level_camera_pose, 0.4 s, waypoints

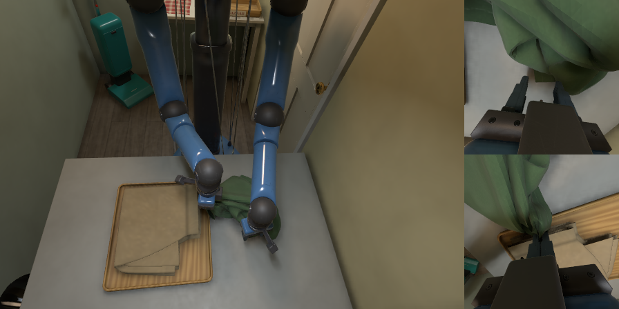R 0 836 360, 0 100 0, -5 0 -100, 5. L 168 899 283, 5 100 2, 96 -5 27, 50. Base. Camera 937, 9 82 56, 99 -10 0
R500709340500600500495500400005 L542725321505600502596495527050 B500500500

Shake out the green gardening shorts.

R500709340500600500495500400000 L540726320509599505591490541047
